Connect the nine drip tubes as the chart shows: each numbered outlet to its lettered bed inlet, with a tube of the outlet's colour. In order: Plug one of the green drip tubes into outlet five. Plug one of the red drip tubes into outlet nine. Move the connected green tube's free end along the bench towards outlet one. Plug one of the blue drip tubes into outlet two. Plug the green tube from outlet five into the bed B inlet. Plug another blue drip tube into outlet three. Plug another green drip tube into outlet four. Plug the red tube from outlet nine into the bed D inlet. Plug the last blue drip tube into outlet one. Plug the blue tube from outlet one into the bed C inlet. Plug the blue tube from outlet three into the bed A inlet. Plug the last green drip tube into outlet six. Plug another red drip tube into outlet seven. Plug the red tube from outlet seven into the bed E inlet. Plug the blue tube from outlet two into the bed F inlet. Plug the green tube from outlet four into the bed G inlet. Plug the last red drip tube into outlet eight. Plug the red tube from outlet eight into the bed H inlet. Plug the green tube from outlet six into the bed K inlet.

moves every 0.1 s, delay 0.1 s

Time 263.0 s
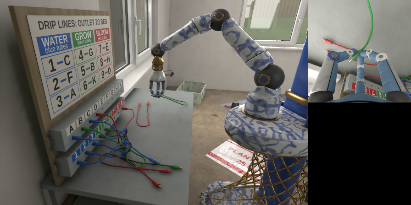C524 R505603513500600500489500401007t500484646i507506645m495506643e575503496

R499493486
R498496479
R497498473500499501500
R497499470
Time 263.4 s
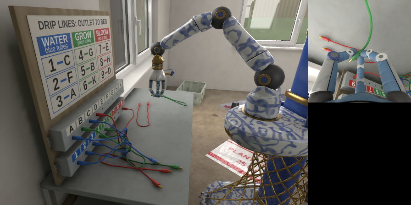C524 R504600506500600500489500401007t500484646i507506645m495506643e575500492

R496499466500499501500
R496499462500498502500
R494500457501498503500
R492500454501498502500
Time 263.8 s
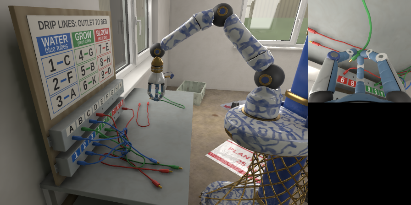C524 R502600491497600501491500400007t500484646i507506645m495506643e574497485

R486500452500498502500
R480500452500497503500
R473501453500497504500
R466501456501497504500
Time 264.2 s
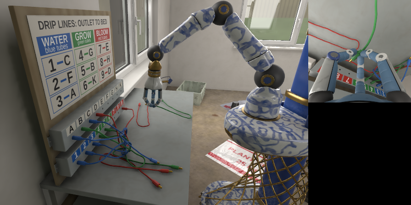C524 R495600470493600502495501400007t500484646i507506645m495506643e568498476

R461504462501498503500
R458507466500498503500t500517491i483488487m513489490
R456512474500498503500t500519490i481487485m515488488
R457517483t500520489i479485483m517487486
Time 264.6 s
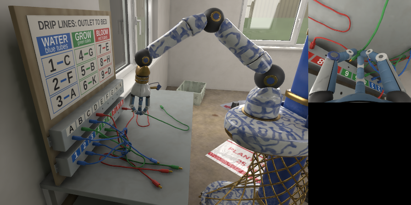C524 R477602454489599502498502400006t500484646i507506645m495506643e555509468

R462522491500499502500
R469524497t500520489
R479522500
R488517502
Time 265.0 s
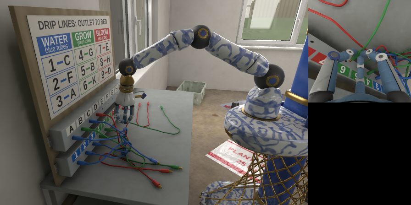C524 R462612450488599502500502400006t500484646i507506645m495506643e545524464

R495509503t500518491i481487486m514488489
Rt500514493i486489490m510491493
hold
hold
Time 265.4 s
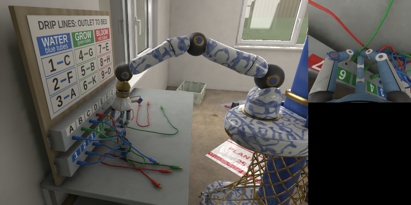C524 R460615451487599502500502400006t500484646i507506645m495506643e544526464

hold
R496499502501501501500t500515492i485489488m511490491
R492498503
R492498502500501501500t500516492i484488488m512490491
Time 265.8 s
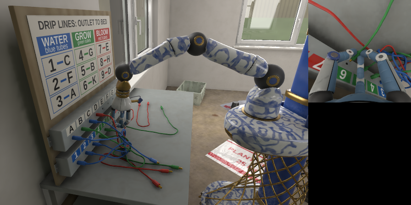C524 R459615451486599503499503400006t500484646i507506645m495506643e543527463

R494499501
R495501501
R495501501
R495500501501500502500
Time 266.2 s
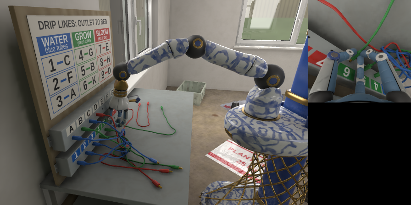C524 R456615452486599503498503400006t500484646i507506645m495506643e542530463

R495497501501500505500
R495497501501500507500t500517491i482488487m513489490
R494497501502500508500t500519489i480486484m515487487
R494497501502500510500t500522488i477485481m517486485
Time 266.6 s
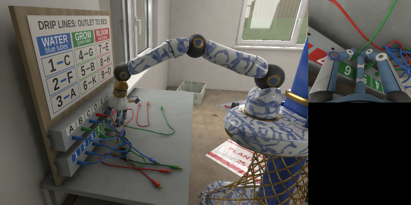C524 R455614452479598504498504400006t500484646i507506645m496507643e544526463

R495498501502500511500t500523487i476484480m518485484
R494498501502500511500
R492499501502500510500e505490500
R491499501502500509500
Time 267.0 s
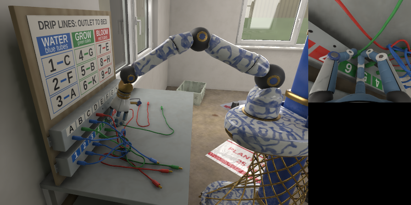C524 R454614452466594507497507400006t500485646i508507645m497507642e547520462

R490499501502499509500
R493501501502499508500
R492501501501500507500
hold
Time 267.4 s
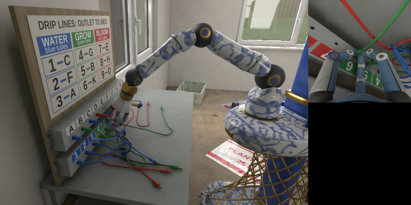C524 R453614452456589510496509400006t500485646i509507645m498507642e548516460

hold
R497500500
R501500499t500522488m516487486
Rt500516492i482488487m510490491
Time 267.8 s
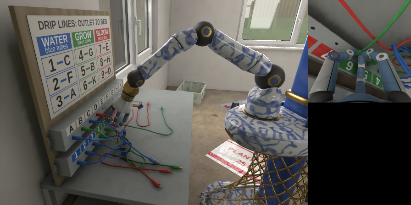C524 R453614452455589510496509400006t500485646i509507645m498507642e549515460

Rt500505497i496496496m497498499
Rt500497501i507502501m488504504
Rt500496501i509503502m487504504
Ri509503502m489503504
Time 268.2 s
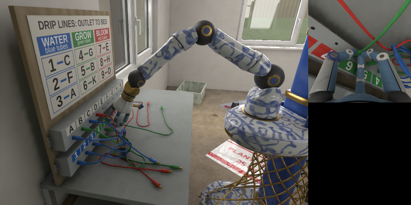C524 R453614452454588510496509400012t500482646i511508645m492507644e549515460

Rt500498500
R500500500i501501500m495500501
Rt500501500i499500500m495501501
Rt500501500m495501501
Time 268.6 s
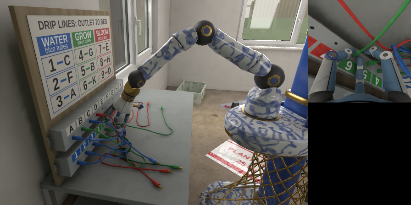C524 R453614452454588510496509400022t500480647i518510647m487509646e549515459

Rm494501502
R501498500t500498500i502501500m491502502
R504492499t500494500i504502500m488504502
R510485498t500495500i504502500m488504501
R521479496t500497500m490504500
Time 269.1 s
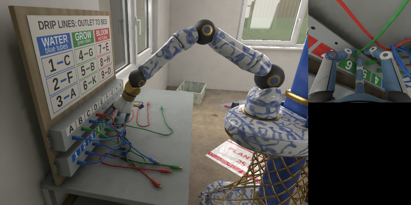C524 R454612452454588510496509400030t500477647i519511647m479511647e551511459

R530476494500500500500m499501500
R534475493m504499500
R534478493
R528483494
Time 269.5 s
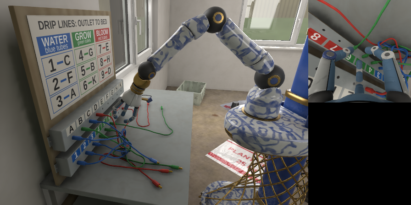C524 R467602449453588510496509400034t500475647i521512647m476513647e562498457

R520488496
R510494498
hold
hold
